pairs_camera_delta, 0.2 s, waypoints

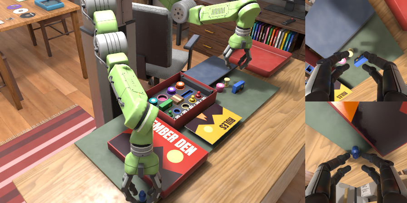R -30 272 759, -1 93 36, 100 1 -1, 26, tips 18 -21 147, 18 21 147, -18 21 147, -18 -21 147. L 372 -167 1187, 0 77 63, 100 1 -1, 33, tips 18 24 146, 18 -24 146, -18 -25 146, -18 24 146. Base. Camera 1546, 0 -78 -63

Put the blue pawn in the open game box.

R: position x=+0 y=+0 z=+0 grip=-6 thumb thumb_x=+0 thumb_y=+6 thumb_z=+0 index index_x=+0 index_y=-5 index_z=+0 middle middle_x=+0 middle_y=-5 middle_z=+0 ring ring_x=+0 ring_y=+5 ring_z=+0 | L: position x=+0 y=+0 z=+0 rotation rx=+0.1 ry=+0.1 rz=+0.1 grip=-1 thumb thumb_x=+0 thumb_y=+0 thumb_z=+0 index index_x=+0 index_y=+0 index_z=+0 middle middle_x=+0 middle_y=+1 middle_z=+0 ring ring_x=+0 ring_y=+0 ring_z=+0 | base forward=+0 left=+0 turn_left=+0.0
